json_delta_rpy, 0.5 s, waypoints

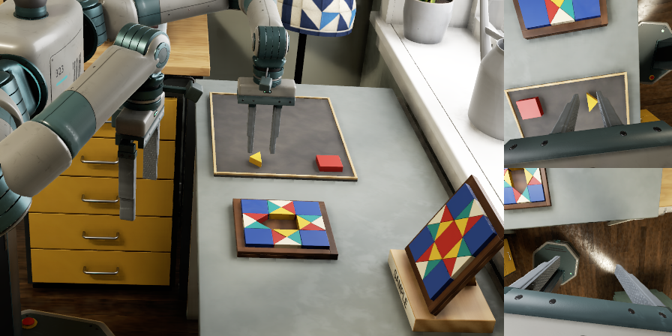R 380 -352 227, 0 0 -100, 0 -100 0, 128. L 524 193 63, 1 0 -100, -98 -22 -1, 41. Camera 707 -1547 967, -10 87 -48, 98 16 8

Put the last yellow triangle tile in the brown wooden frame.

{"right": {"position": {"x": 0.0, "y": 0.1, "z": 0.0}, "rotation": {"roll": -0.1, "pitch": -0.1, "yaw": 0.0}}, "left": {"position": {"x": -15.0, "y": 27.2, "z": -13.2}, "rotation": {"roll": 0.3, "pitch": 0.5, "yaw": 0.0}}}
